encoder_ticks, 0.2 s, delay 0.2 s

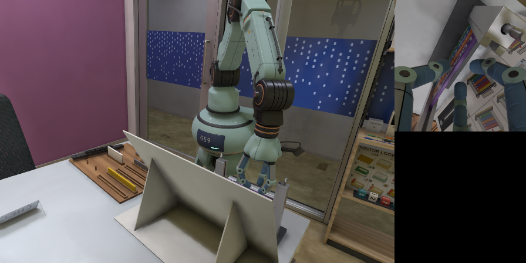R joints -37 38 93 -7 43 49, 413 330 141, 0 0 -100, 99 -12 0, 29, tips 0 -23 147, 19 11 146, -19 12 146. Torso joints 282. Base. Camera 994 461 491, -82 -47 -34, -52 85 7
1623,2479,3112,1974,2538,2605,29,0,-23,147,19,11,146,-19,12,146,282,0,0,2048

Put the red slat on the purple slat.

1616,2405,3088,1983,2637,2597,29,0,-24,146,20,11,146,-19,12,146,282,0,0,2048
